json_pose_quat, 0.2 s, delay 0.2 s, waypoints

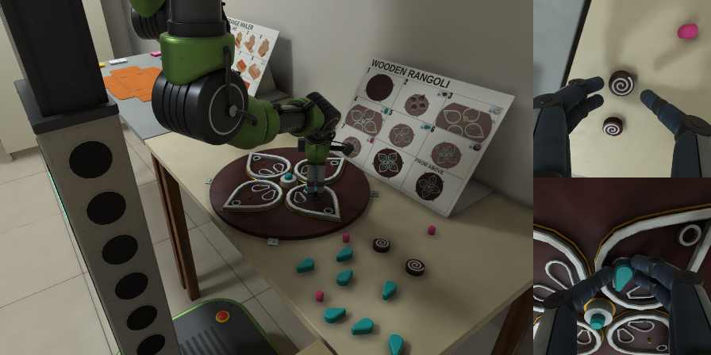R 369 -83 37, -1 0 -100, -67 -74 1, 20, tips 0 -18 145, 12 19 146, -12 20 147. L 423 464 46, 0 0 -100, 36 -93 0, 42, tips 0 30 145, 12 -29 147, -12 -29 147. Base. Camera -180 -726 598, 45 72 -53, 83 -56 -5
{"right": {"position": [0.369, -0.083, 0.037], "rotation": [0.003, 0.932, -0.362, -0.004], "gripper": 0.020, "thumb": [0.000, -0.018, 0.145], "index": [0.012, 0.019, 0.146], "middle": [-0.012, 0.020, 0.147]}, "left": {"position": [0.423, 0.464, 0.046], "rotation": [0.002, 0.983, 0.185, -0.001], "gripper": 0.042, "thumb": [0.000, 0.030, 0.145], "index": [0.012, -0.029, 0.147], "middle": [-0.012, -0.029, 0.147]}, "base": [0.000, 0.000, 0.000]}

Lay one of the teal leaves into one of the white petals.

{"right": {"position": [0.369, -0.083, 0.057], "gripper": 0.024, "thumb": [0.000, -0.023, 0.146], "middle": [-0.012, 0.019, 0.147]}, "left": {"thumb": [0.000, 0.031, 0.145], "index": [0.012, -0.030, 0.147], "middle": [-0.012, -0.030, 0.147]}, "base": [0.001, 0.001, -0.001]}
